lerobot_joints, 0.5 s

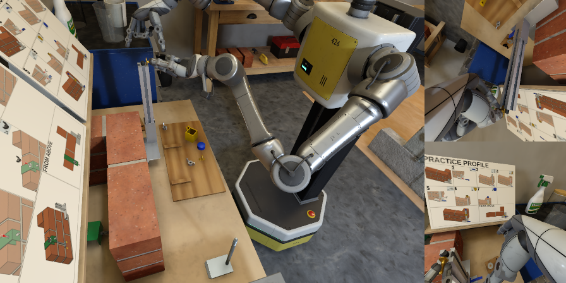R joints 92 66 -78 115 64 -73 119, 709 -171 382, 18 40 -90, 83 -55 -8, 74, tips 9 -10 133, 17 112 134, 6 47 80, -11 44 71. L joints 48 22 -44 116 14 -54 -94, 695 -67 374, 93 -28 25, 6 76 64, 0, tips 17 -40 134, 18 -58 136, 7 -48 68, -11 -47 60. Torso joints 666. Base. Camera 774 637 732, -28 -66 -70, -95 31 9
{"right_j1.pos": 91.7, "right_j2.pos": 65.8, "right_j3.pos": -78.5, "right_j4.pos": 115.4, "right_j5.pos": 63.7, "right_j6.pos": -72.5, "right_j7.pos": 118.7, "right_grip.pos": 71, "right_thumb_x.pos": 8.7, "right_thumb_y.pos": -10.5, "right_thumb_z.pos": 132.6, "right_index_x.pos": 16.8, "right_index_y.pos": 112.3, "right_index_z.pos": 134.1, "right_middle_x.pos": 6.5, "right_middle_y.pos": 47.3, "right_middle_z.pos": 80.5, "right_ring_x.pos": -11.0, "right_ring_y.pos": 43.6, "right_ring_z.pos": 71.3, "left_j1.pos": 47.6, "left_j2.pos": 21.9, "left_j3.pos": -44.2, "left_j4.pos": 116.3, "left_j5.pos": 13.8, "left_j6.pos": -53.7, "left_j7.pos": -93.9, "left_grip.pos": 0, "left_thumb_x.pos": 16.8, "left_thumb_y.pos": -40.0, "left_thumb_z.pos": 133.9, "left_index_x.pos": 18.0, "left_index_y.pos": -58.3, "left_index_z.pos": 135.5, "left_middle_x.pos": 6.9, "left_middle_y.pos": -48.4, "left_middle_z.pos": 67.9, "left_ring_x.pos": -11.1, "left_ring_y.pos": -46.5, "left_ring_z.pos": 60.0, "t1.pos": 666.1, "forward.pos": 0.0, "left.pos": 0.0, "turn_left.pos": 0.0}

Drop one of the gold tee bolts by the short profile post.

{"right_j1.pos": 91.7, "right_j2.pos": 65.8, "right_j3.pos": -78.5, "right_j4.pos": 115.4, "right_j5.pos": 63.7, "right_j6.pos": -72.5, "right_j7.pos": 118.7, "right_grip.pos": 71, "right_thumb_x.pos": 8.7, "right_thumb_y.pos": -10.6, "right_thumb_z.pos": 132.6, "right_index_x.pos": 17.1, "right_index_y.pos": 112.6, "right_index_z.pos": 134.1, "right_middle_x.pos": 6.4, "right_middle_y.pos": 47.2, "right_middle_z.pos": 80.4, "right_ring_x.pos": -11.0, "right_ring_y.pos": 43.6, "right_ring_z.pos": 71.2, "left_j1.pos": 37.7, "left_j2.pos": 19.5, "left_j3.pos": -47.2, "left_j4.pos": 110.4, "left_j5.pos": 6.3, "left_j6.pos": -43.0, "left_j7.pos": -96.6, "left_grip.pos": 0, "left_thumb_x.pos": 16.8, "left_thumb_y.pos": -53.0, "left_thumb_z.pos": 129.9, "left_index_x.pos": 20.6, "left_index_y.pos": -44.1, "left_index_z.pos": 129.6, "left_middle_x.pos": 6.9, "left_middle_y.pos": -47.9, "left_middle_z.pos": 68.3, "left_ring_x.pos": -11.0, "left_ring_y.pos": -45.7, "left_ring_z.pos": 60.7, "t1.pos": 666.2, "forward.pos": 0.0, "left.pos": 0.0, "turn_left.pos": 0.0}
